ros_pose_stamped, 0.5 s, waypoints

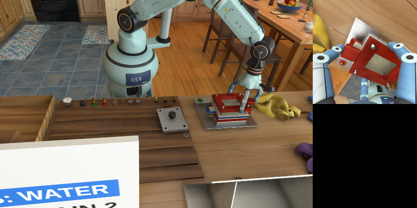R 498 336 102, -1 1 -100, -26 -97 0, 114, tips 0 -60 148, 60 32 147, -59 32 147. Base. Camera 1040 -329 681, -70 32 -63, 38 92 5
pose: {position: {x: 0.4983, y: 0.3363, z: 0.1018}, orientation: {x: -0.991, y: 0.131, z: 0.005, w: 0.002}}
gripper: {position: 0.1142}
thumb: {thumb_x: 0.0000, thumb_y: -0.0603, thumb_z: 0.1476}
index: {index_x: 0.0598, index_y: 0.0320, index_z: 0.1465}
middle: {middle_x: -0.0593, middle_y: 0.0317, middle_z: 0.1467}
base: {forward: 0.0000, left: 0.0000, turn_left: 0.000}

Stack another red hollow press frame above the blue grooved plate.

pose: {position: {x: 0.4986, y: 0.3363, z: 0.0786}, orientation: {x: -0.991, y: 0.131, z: 0.004, w: 0.000}}
gripper: {position: 0.0996}
thumb: {thumb_x: 0.0000, thumb_y: -0.0393, thumb_z: 0.1465}
index: {index_x: 0.0117, index_y: 0.0150, index_z: 0.1405}
middle: {middle_x: -0.0118, middle_y: 0.0132, middle_z: 0.1407}
base: {forward: -0.0002, left: 0.0000, turn_left: 0.000}
